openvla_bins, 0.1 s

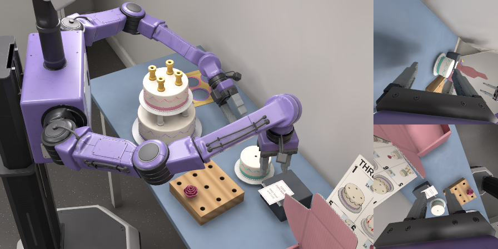R 231 117 1576, -1 72 69, -99 10 -11, 46. L 176 -31 2056, 47 87 -16, 29 -32 -90, 85. Base. Camera 1474, 1 -72 -69

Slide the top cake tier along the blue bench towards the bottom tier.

128 128 128 128 128 128 124 128 128 128 128 128 128 231 128 128 137
